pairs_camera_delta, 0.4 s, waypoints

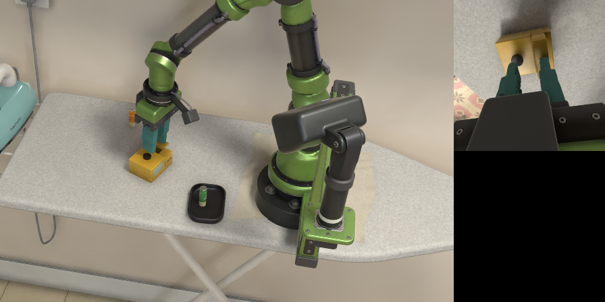R -153 -21 1597, -15 71 69, 52 -53 66, 28. Camera 2009, 8 -75 -66

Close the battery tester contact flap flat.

position x=+1 y=-4 z=-3 rotation rx=-0.1 ry=+0.0 rz=+0.0
